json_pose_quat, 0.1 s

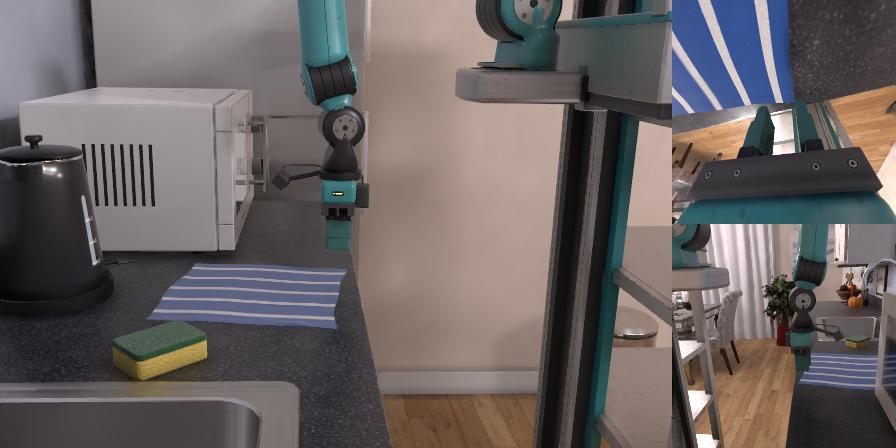R 513 -62 58, 0 1 -100, -10 -99 -1, 29. Camera 566 1057 369, -4 -97 -25, -100 4 1
{"arm": {"position": [0.513, -0.062, 0.058], "rotation": [0.003, -0.999, 0.052, -0.001], "gripper": 0.029}}

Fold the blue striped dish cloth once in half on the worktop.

{"arm": {"position": [0.519, -0.078, 0.054], "rotation": [0.000, -0.999, 0.054, -0.003]}}
